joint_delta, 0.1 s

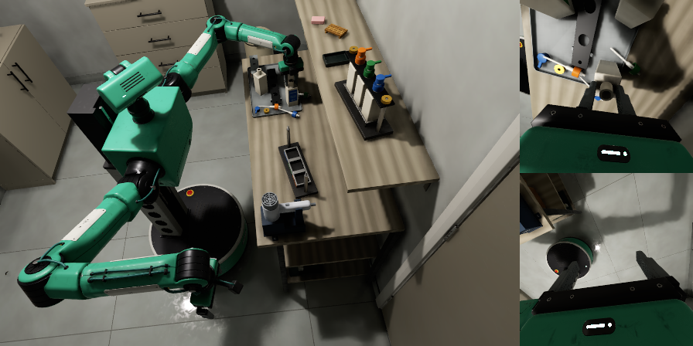R joints 18 116 -7 105 117 -95 10, 403 -564 331, 0 0 -100, 0 -100 0, 110. L joints 107 74 -107 97 -86 89 -48, 546 507 143, -1 0 -100, 94 33 -1, 37. Torso joints 528. Base. Camera 650 -773 1250, -15 55 -82, 99 11 -10

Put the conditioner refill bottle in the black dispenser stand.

L500500500499500501499494 B500500500
